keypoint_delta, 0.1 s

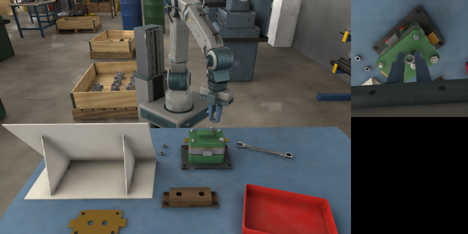R 141 468 785, -1 100 0, 82 1 -57, 16. Base. Camera 635, -1 51 86, 100 1 0

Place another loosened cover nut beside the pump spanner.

R545521497515500494484500506
